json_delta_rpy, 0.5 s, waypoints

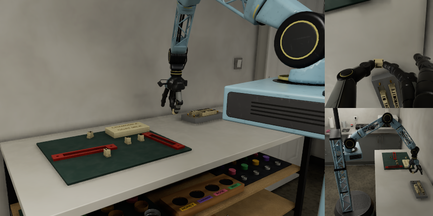R 748 -321 94, 4 -3 -100, 88 -47 5, 18, tips 0 -22 176, 30 100 173, 0 19 178, -30 101 173. Base. Camera -106 765 395, 64 -74 -21, -75 -66 2

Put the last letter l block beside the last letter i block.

{"arm": {"position": {"x": -44.8, "y": -138.7, "z": -5.0}, "rotation": {"roll": -0.1, "pitch": -0.3, "yaw": 14.4}, "grip": 0.02, "thumb": {"thumb_x": 0.0, "thumb_y": 5.6, "thumb_z": -1.8}, "index": {"index_x": 0.0, "index_y": 0.1, "index_z": -0.1}, "middle": {"middle_x": 0.0, "middle_y": -7.8, "middle_z": -2.7}, "ring": {"ring_x": 0.0, "ring_y": -0.3, "ring_z": 0.2}}, "base": {"forward": 0.0, "left": 0.0, "turn_left": -0.1}}
